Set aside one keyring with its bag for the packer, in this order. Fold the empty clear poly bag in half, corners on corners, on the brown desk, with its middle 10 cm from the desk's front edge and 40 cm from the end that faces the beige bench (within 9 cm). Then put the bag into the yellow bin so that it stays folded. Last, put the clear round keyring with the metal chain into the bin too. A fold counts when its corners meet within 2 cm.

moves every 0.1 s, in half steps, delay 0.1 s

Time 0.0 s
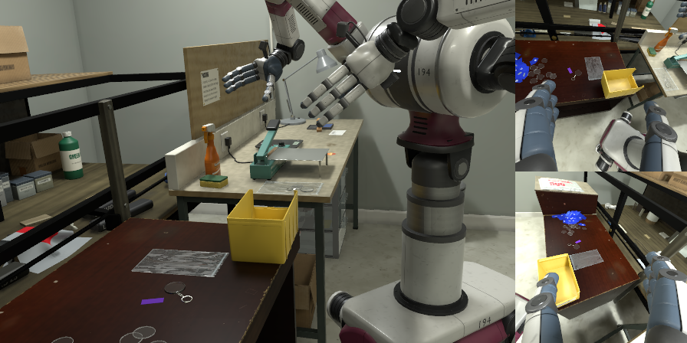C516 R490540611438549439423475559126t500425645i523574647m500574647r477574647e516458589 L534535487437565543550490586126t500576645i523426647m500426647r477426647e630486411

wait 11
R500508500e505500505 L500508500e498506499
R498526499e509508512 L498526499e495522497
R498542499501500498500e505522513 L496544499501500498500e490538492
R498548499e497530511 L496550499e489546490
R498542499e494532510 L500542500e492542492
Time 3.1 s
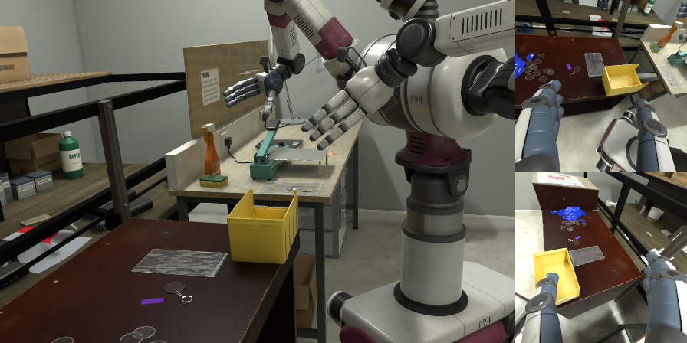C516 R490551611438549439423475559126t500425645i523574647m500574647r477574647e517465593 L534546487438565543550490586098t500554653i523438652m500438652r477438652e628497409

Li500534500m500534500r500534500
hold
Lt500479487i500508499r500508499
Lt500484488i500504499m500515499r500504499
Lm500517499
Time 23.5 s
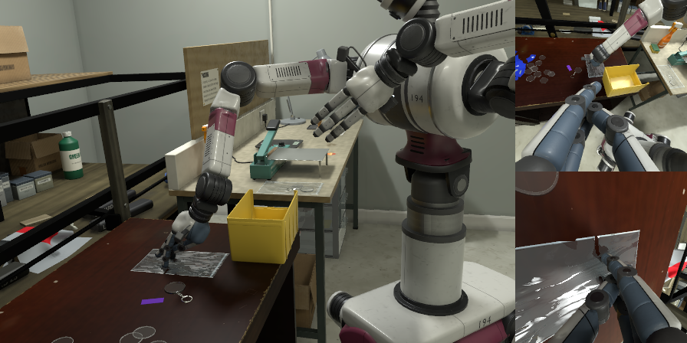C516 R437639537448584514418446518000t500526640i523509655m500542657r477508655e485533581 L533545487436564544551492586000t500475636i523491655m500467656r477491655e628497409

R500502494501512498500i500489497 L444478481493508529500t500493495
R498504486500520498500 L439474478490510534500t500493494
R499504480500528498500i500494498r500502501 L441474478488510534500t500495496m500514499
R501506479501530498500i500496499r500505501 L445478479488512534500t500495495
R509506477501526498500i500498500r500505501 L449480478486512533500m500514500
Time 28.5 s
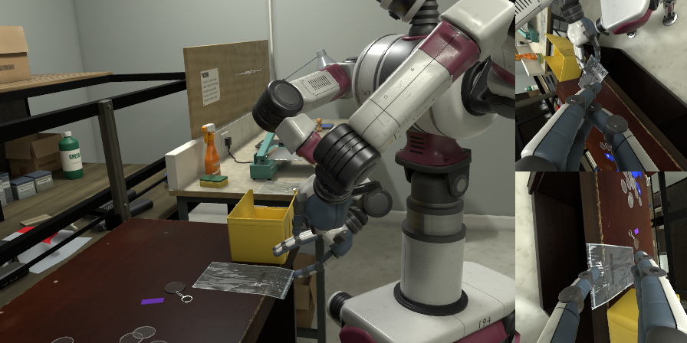C516 R516632502421559484439423520070t500475655i523573649m500563652r477573649e509542532 L519587449485574565517567428000t500475636i523491655m500467656r477491655e588492422

Rt500460488m500509496 Lm500514499
Rt500481492m500501499r500508493 Lt500495495
Rt500491496i500505496m500498500r500506495 Lm500514500
Rt500497499i500504496m500501499
Rm500503498 Lt500495495
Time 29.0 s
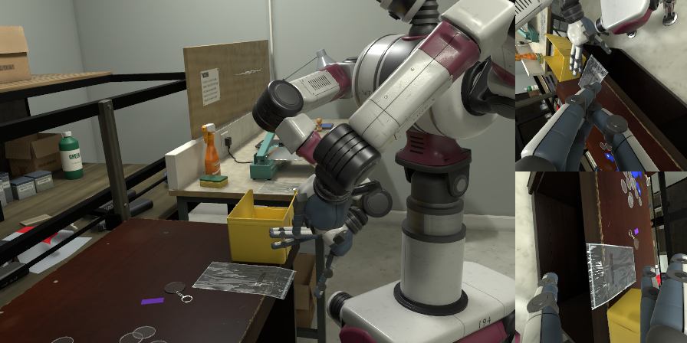C516 R516632502421559484439423520126t500422645i523599632m500572649r477601631e509542532 L519587449485574565517567428000t500475636i523491655m500467656r477491655e588492422

Ri500504497m500503497
Rt500501500 Lm500518497
Rt500501500 Lt500494495m500515498
Ri500501499 Lm500513498
Lm500513499
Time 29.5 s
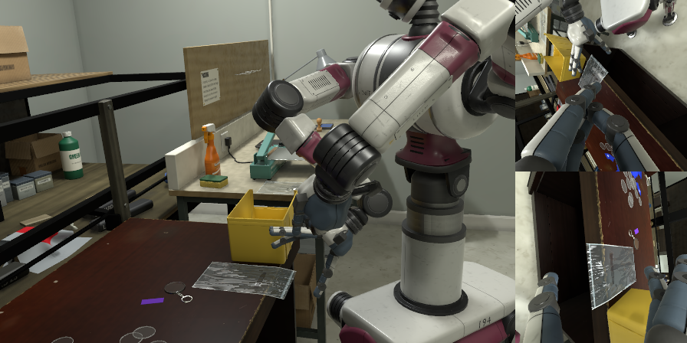C516 R516632502421559484439423520126t500424645i523602629m500573647r477603629e509542532 L519587449485574565517567428000t500476636i523491655m500468656r477491655e588492422

Rt500501500m500499500
Rm500499500
Lt500494494m500514500
hold
Lm500514499
Lt500494495
Lt500492493m500516498
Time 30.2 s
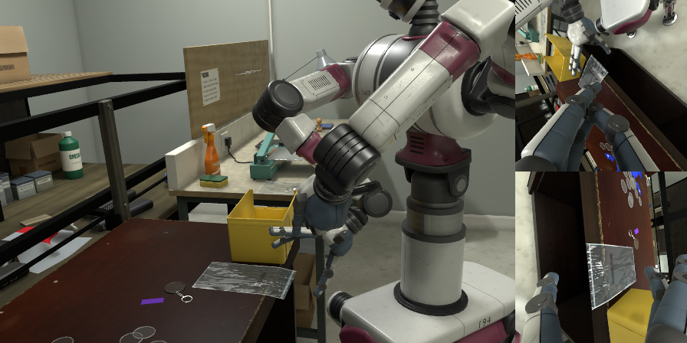C516 R516632502421559484439423520126t500425645i523602629m500573647r477603629e509542532 L519587449485574565517567428000t500476636i523491655m500467657r477491655e588492422

Lm500516497
Lt500493494m500513498
Lt500493495
Lt500492493m500513499
Lt500493494
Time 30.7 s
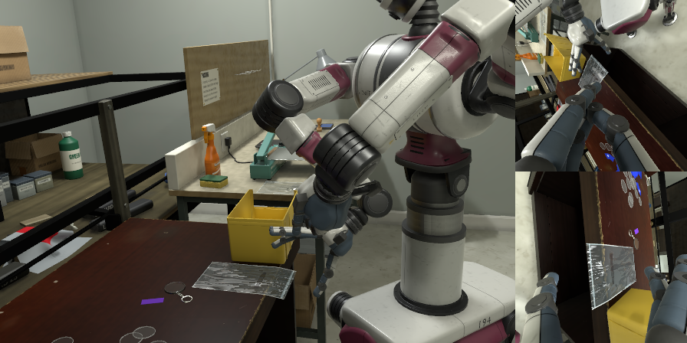C516 R516632502421559484439423520126t500425645i523602629m500573647r477603629e509542532 L519587449485574565517567428000t500475636i523491655m500468656r477491655e588492422

Lt500492493m500513500
Lt500494495
Rt500501500m500498500 Lt500493494m500514499
R499506502501500504500t500510500m500490500 Lm500518497
R497516503504500509500t500512500m500488500e508530498 Lt500494495m500514498
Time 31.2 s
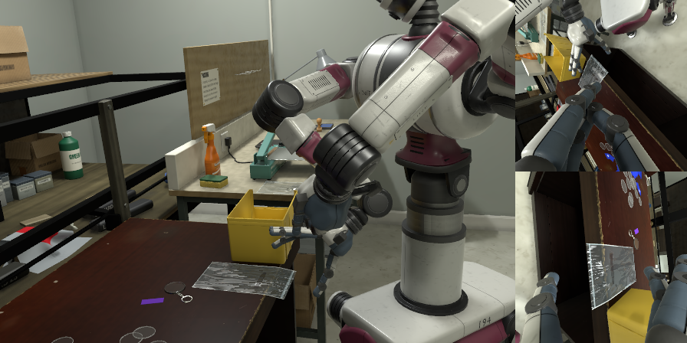C516 R516632502421559484439423520126t500426645i523602629m500572647r477603629e509542532 L519587449485574565517567428000t500475636i523491655m500467656r477491655e588492422

R495522505505500513500t500510500m500489500e510544499 Lm500514498
R495524505506500515500t500508499m500489500e512546499 Lt500492493m500513499
R493522506506500515500t500507499m500489500e512540499 Lt500493494
R491520504503500514500t500506500m500489500e507534504 L500500500t500494495
R487516505502500508500t500507500m500489500e501524506
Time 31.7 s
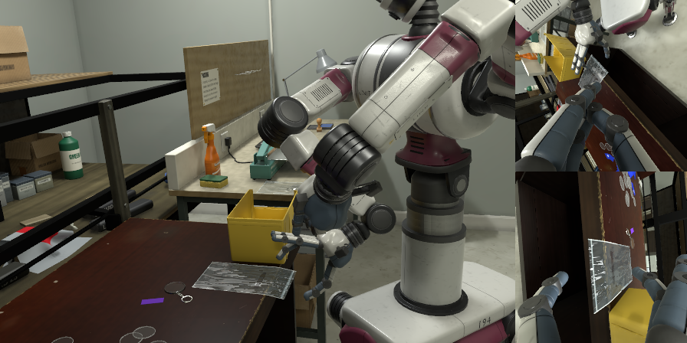C516 R514638503414549487449415516094t500441645i523602629m500553647r477603629e512552532 L519587449485574565517567428000t500475636i523491655m500467656r477491655e588492422

R487512505501500504500t500507500m500489500
R487506505501498504500t500508500m500489500
R487504505t500509500m500488500 Lt500493495
R487504505t500509500m500488500
R486504503t500509500m500488500 Lm500514498
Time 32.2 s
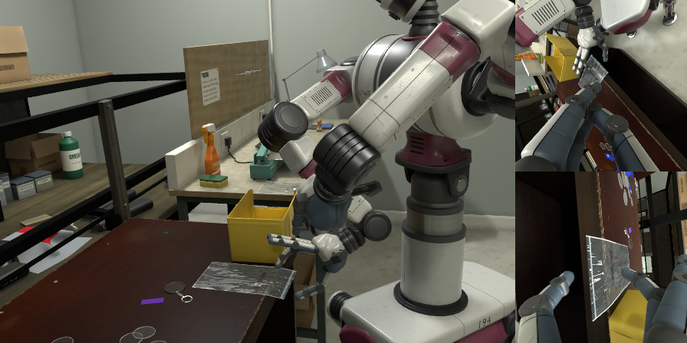C516 R511640504412546486452413515071t500449645i523602629m500538647r477603629e512555533 L519587449485574565517567428000t500475636i523491655m500467656r477491655e588492422

R486502503t500509500m500495500 Lt500495496
R484502504t500509500m500495500
R485502506t500511500 Lt500495495m500514499
R487502505t500512500
R488502503t500501499m500498499 Lm500514500
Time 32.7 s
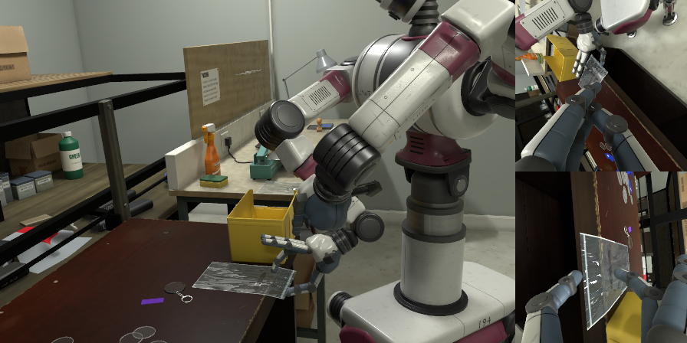C516 R507641506412546486452413515045t500463646i523602629m500526647r477603629e510554535 L519587449485574565517567428000t500474636i523491655m500467656r477491655e588492422

R486502503t500503499i500497503m500492498r500498502 Lt500495495
R490498502t500506500i500500499m500496500r500500499
R496492501t500511500m500496501 Lm500515499
R500490500t500512500i500501499m500497501
R500488500t500512500m500495500 Lt500494495m500515498
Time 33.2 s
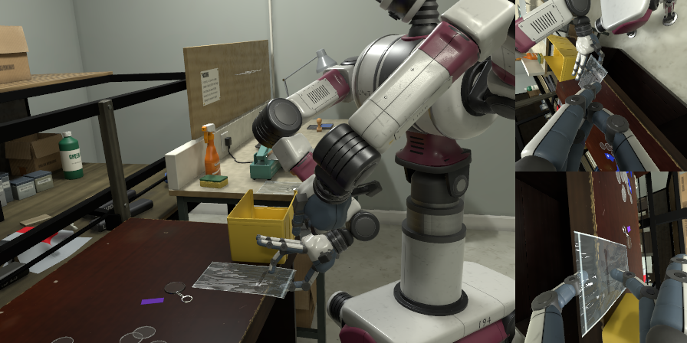C516 R505640506412546486452414515030t500473645i523600632m500521647r477599632e509553536 L519587449485574565517567428000t500476636i523491655m500467656r477491655e588492422

R500488500t500511500m500494500 Lm500517497
R500490500t500506500m500495500 Lt500493495m500514498
R500490500t500506500m500495500r500504496 Lt500493494m500513499
R500490500t500506500m500494500
R500490500m500495500 Lt500494494
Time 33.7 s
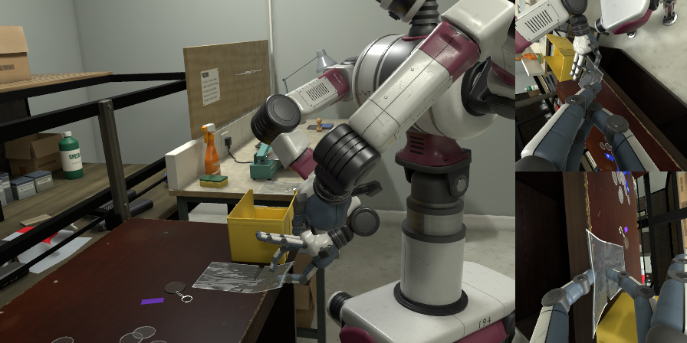C516 R505637506412546486452414515013t500484645i523601631m500514647r477598633e508551536 L519587449485574565517567428000t500475636i523491655m500468656r477491655e588492422

R500488500t500506500m500494500 Lt500495495
R500488500t500506500m500494500
R500488500t500506500m500494500
R500490500t500506500m500494500
R500490500t500507499m500492499 Lt500492494
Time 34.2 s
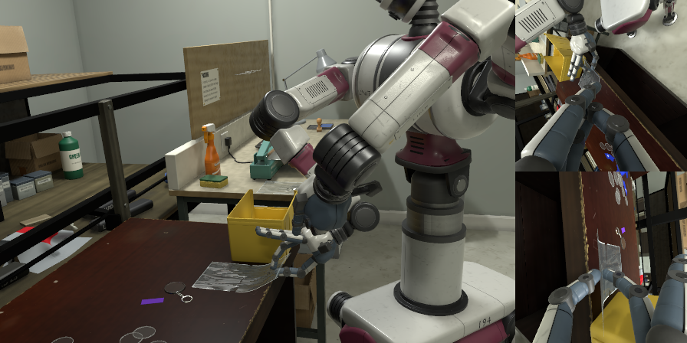C516 R505634506412546486452414515000t500491646i523601631m500508648r477598633e507548536 L519587449485574565517567428000t500475636i523491655m500468656r477491655e588492422

R500492500t500505498m500493497r500504496
Rt500508497i500499501m500489495r500502498 Lm500514498
Ri500498502r500501500 Lm500514498
Ri500497502r500499500
Ri500497502r500499500 Lt500495496
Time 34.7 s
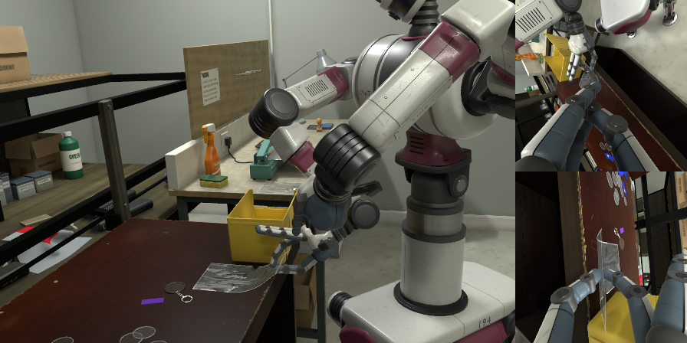C516 R505633506412546486452414515000t500492646i523599632m500508649r477598634e507547536 L519587449485574565517567428000t500474636i523491655m500467656r477491655e588492422

Ri500498502r500496503 Lm500514499
Ri500495504r500495504 Lt500495495
Lt500495495
Ri500498501 Lm500514500
hold
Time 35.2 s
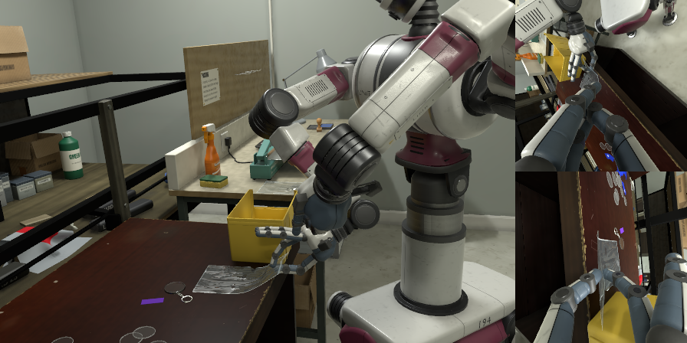C516 R505633506412546486452414515000t500492646i523593637m500508649r477592638e507547536 L519587449485574565517567428000t500475636i523491655m500467656r477491655e588492422

Ri500499500 Lm500514499
Ri500498502r500499500
Lt500494495m500515498
Lm500514498
Ri500503498
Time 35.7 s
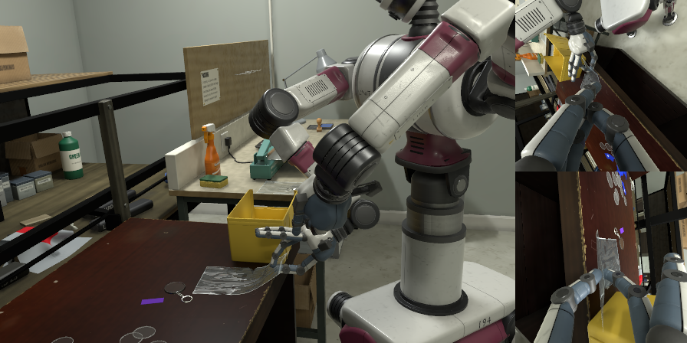C516 R505633506412546486452414515000t500493646i523592638m500508649r477590638e507547536 L519587449485574565517567428000t500475636i523491655m500468656r477491655e588492422

Lm500513499
hold
hold
hold
hold
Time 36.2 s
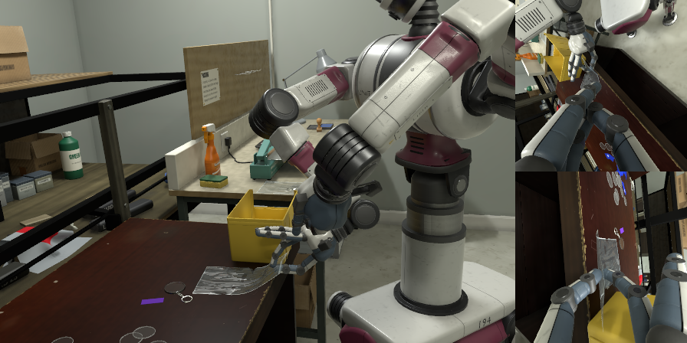C516 R505633506412546486452414515000t500493646i523595636m500508649r477590638e507547536 L519587449485574565517567428000t500475636i523491655m500467656r477491655e588492422

hold
hold
hold
hold
Lt500494496m500514498
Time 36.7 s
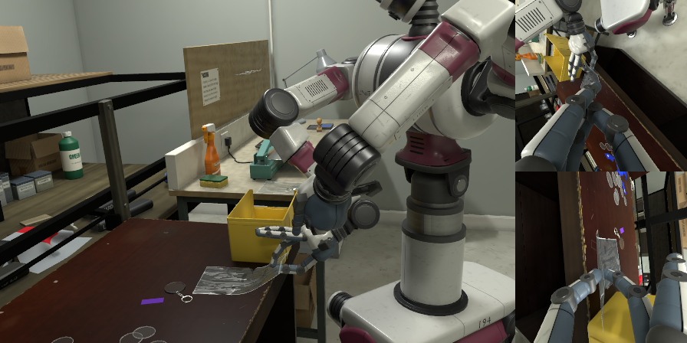C516 R505633506412546486452414515000t500493646i523595636m500508649r477590638e507547536 L519587449485574565517567428000t500475636i523491655m500467656r477491655e588492422

hold
hold
R500482500498500492500 Lt500495495m500514499
R498460500496502483500
R498440500494502475500 Lt500495495m500514500
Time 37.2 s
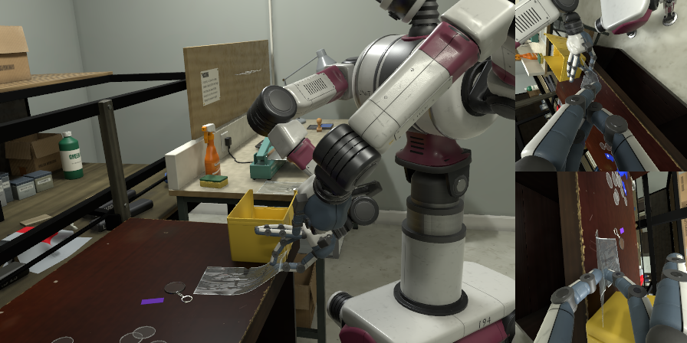C516 R505630506414549486449416516000t500493646i523595636m500508649r477590638e506546536 L519587449485574565517567428000t500475636i523491655m500467656r477491655e588492422

R498428500490500469500
R500420498490500468500
R502418491488500468500e460422576 Lm500514499
R504420484487502466500e466434579
R508422482487502466500 Lm500517497
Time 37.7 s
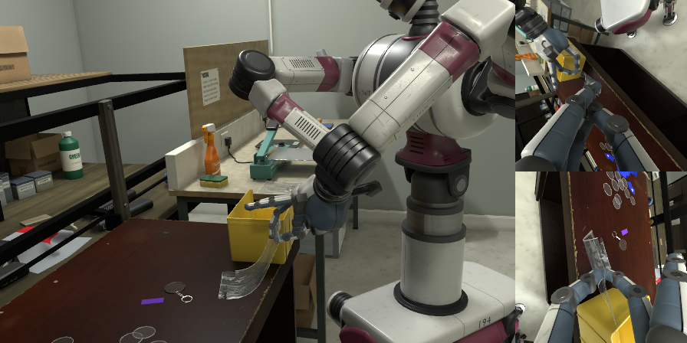C516 R506611505431570481428435524000t500493646i523595636m500508649r477590638e495525552 L519586449485574565517567428000t500476636i523491655m500467657r477491655e588492422

R511420477486504469500 Lt500494495m500514498
R512420474486504469500 Lm500514498
R512426474486502469500 Lm500513499
R505440478486502470500 L496502501
R491484488492502484500 L484512508
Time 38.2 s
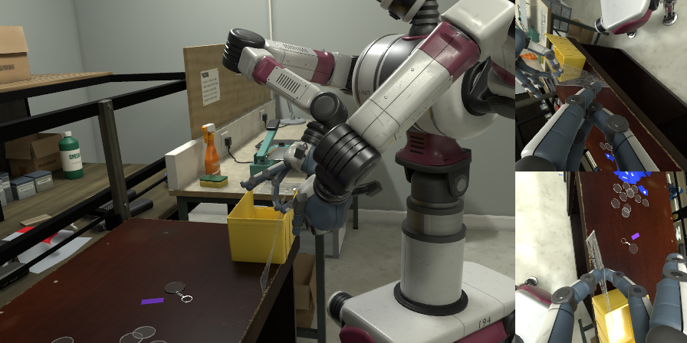C516 R509591499453584473413462532000t500493646i523595636m500508649r477590638e490511569 L519587449485574565517567428000t500476636i523491655m500468656r477491655e588492422

R473528499498502499500e486530518 L469524514t500494494m500513500
R457548509502500508500e490532509 L450538521500498500500
R444544516503500514500e492524510 L433548529
R437534520505500519500 L426554535500496500500m500515499
R431530520506500523500 L424558536t500494495m500516498
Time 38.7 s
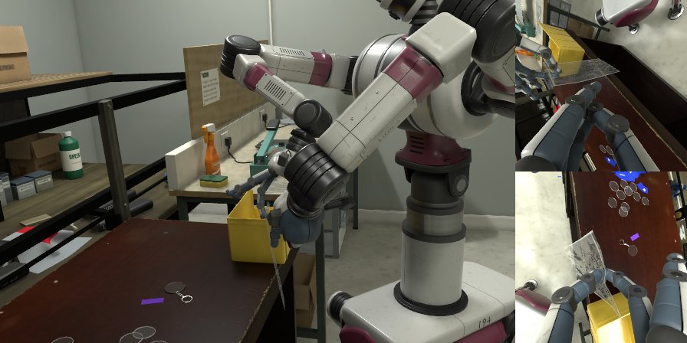C516 R499597500451583473414460533000t500493646i523595636m500508649r477590638e488515575 L507595454485574565518567428000t500476636i523491655m500467657r477491655e578499425

R428526518506500523500 L424558534500496500500t500493494m500514498
R431526520506500523500 L424558534t500492494m500516497
R433526521506500523500 L424556536500496500500m500513498
R438530518506500523500 L424558536t500494495
R446532516506500523500 L431564538498496500500t500494495m500513499
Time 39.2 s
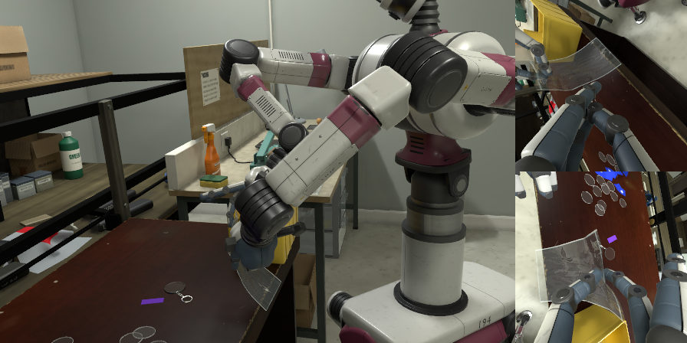C516 R482604505436573476424443531000t500493646i523595636m500508649r477590638e487518577 L489609463484574565521567429000t500475636i523491655m500468656r477491655e561518434

R454534514506500523500 L443570543t500493494
R458534513506502523500 L462572547
R461536510506502523500e501538479 L481570546500498500500t500495495
R465532509507500521500e502536483 L495558536t500495496
R473526509506500517500 L503540526
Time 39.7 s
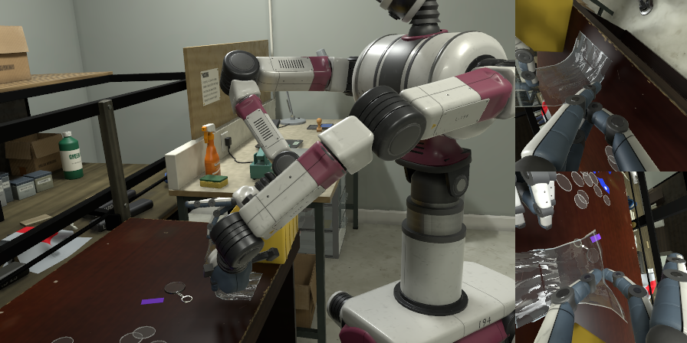C516 R468613509421558481439426527000t500493646i523595636m500508649r477590638e486525573 L476629475484575565522567429000t500475636i523491655m500467656r477491655e551539447

R486514503 L503520514
R496506501 Lt500492494
Lt500493494
hold
hold
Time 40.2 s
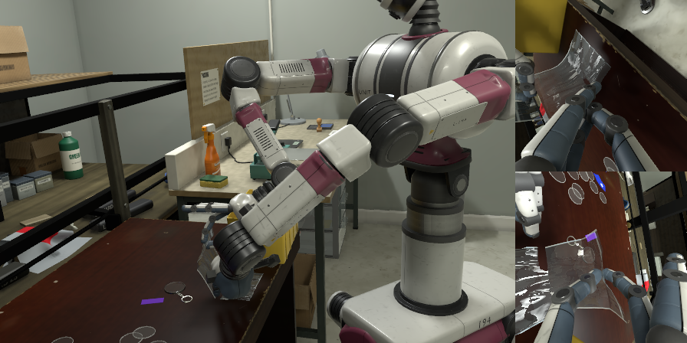C516 R465616509418554482443422525000t500493646i523595636m500508649r477590638e487529571 L477632478483575564522567429000t500475636i523491655m500467656r477491655e551543448

Lt500494495
hold
hold
Lm500514498
hold
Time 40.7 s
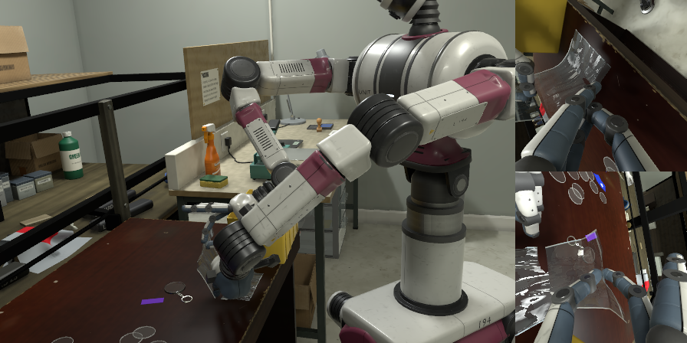C516 R465616509418554482443422525000t500493646i523595636m500508649r477590638e487529571 L477632478483575564522567429000t500475636i523491655m500467656r477491655e551542448

hold
Lm500514499
hold
Lt500494494
Lm500514500
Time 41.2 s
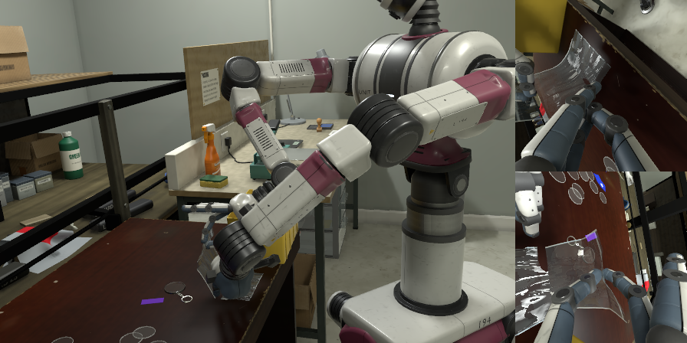C516 R465616509418554482443422525000t500493646i523595636m500508649r477590638e487529571 L477632478483575564522567429000t500475636i523491655m500467656r477491655e551542448

hold
Lm500514499
hold
Lt500494495m500515498
Lm500514498
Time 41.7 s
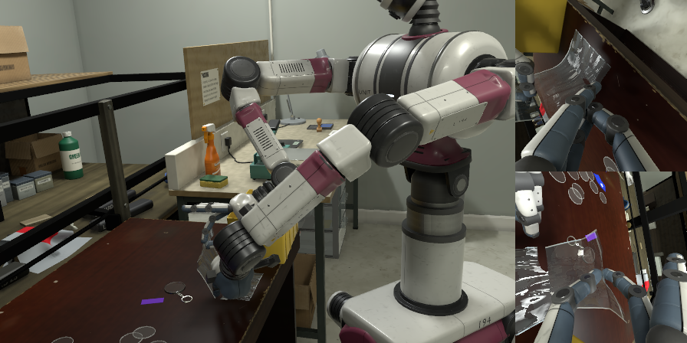C516 R465616509418554482443422525000t500493646i523595636m500508649r477590638e487529571 L477632478483575564522567429000t500475636i523491655m500467656r477491655e551542448

Lt500492494
Lt500491492
Lt500493494
hold
Lt500495496
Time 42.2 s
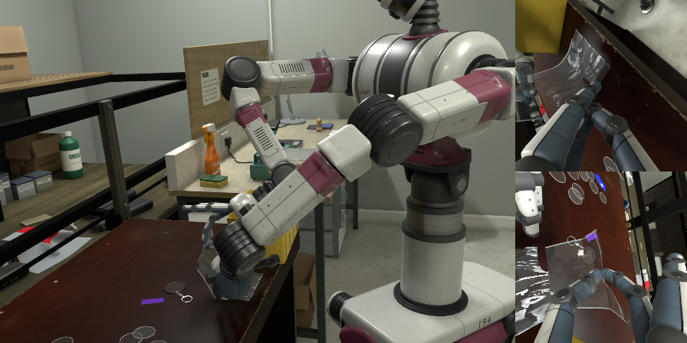C516 R465616509418554482443422525000t500493646i523595636m500508649r477590638e487529571 L477632478483575564522567429000t500474636i523491655m500467656r477491655e551542448

hold
Lt500493495
Lt500491492
Lt500494495m500514499
Lt500494495
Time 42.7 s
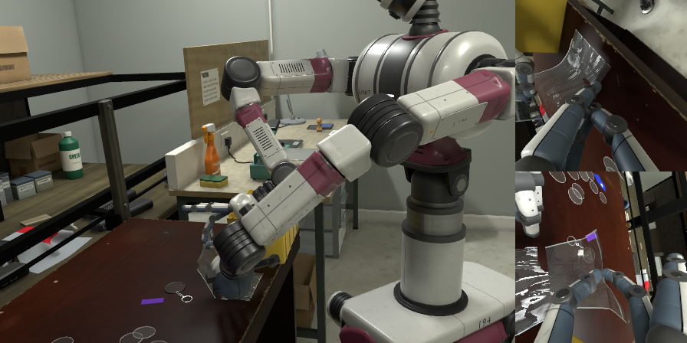C516 R465616509418554482443422525000t500493646i523595636m500508649r477590638e487529571 L477632478483575564522567429000t500474636i523491655m500467656r477491655e551542448

hold
hold
hold
L506506515
L512512532
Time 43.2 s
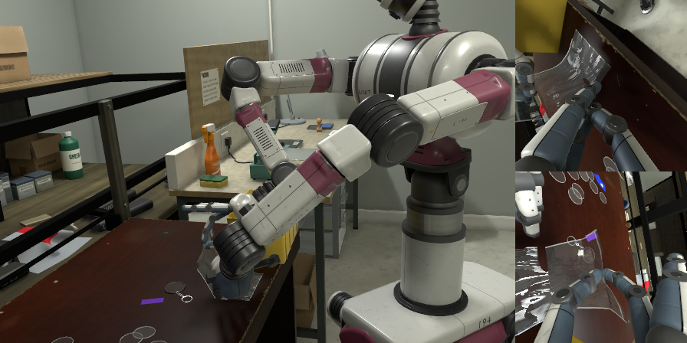C516 R465616509418554482443422525000t500493646i523595636m500508649r477590638e487529571 L477633478483575564522567429000t500474636i523491655m500467656r477491655e551542448

L517516541t500494495
L517516541m500515498
L515518535500498500500
L511520528
L506522517m500514499
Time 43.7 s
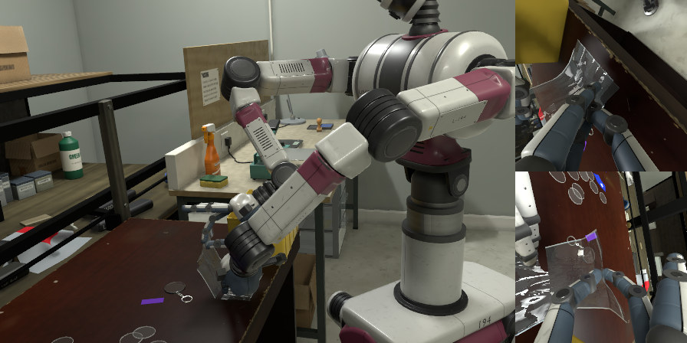C516 R465616509418554482443422525000t500493646i523595636m500508649r477590638e487529571 L480636487483575564523566429000t500474636i523491655m500467655r477491655e550540449

R502502500500500502500 L502522508
R512514497501500506500 L500514502t500494494
R523526492503500512500 Lt500493494m500516500
R532528490504500516500 Lt500492494m500518500
R539526490504500516500 Lt500490494
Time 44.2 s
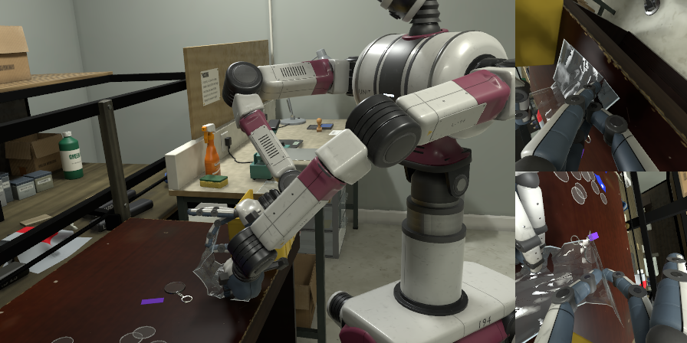C516 R468619508415550483448418524000t500493646i523595636m500508649r477590638e488533567 L481640489482575564523567429000t500474636i523490655m500466656r477490656e550543450

R541524490503500514500 Lm500520499
R538524488503500512500 Lt500490494i500501500m500522498r500502500
R536522489503500512500 Lt500489493
R531520490502500510500 Lm500523499
R517514496 Lt500489492i500502500
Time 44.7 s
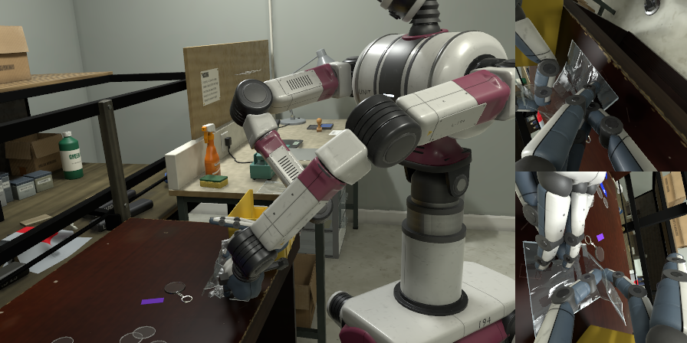C516 R478625506410540484458412522000t500493646i523595636m500508649r477590638e493543555 L481640489482575564523567429000t500473638i523490656m500464657r477489656e550543449

Lt500488491
R500502500
Lt500489491
Lt500490492i500502499m500525499r500503499
Lt500489492
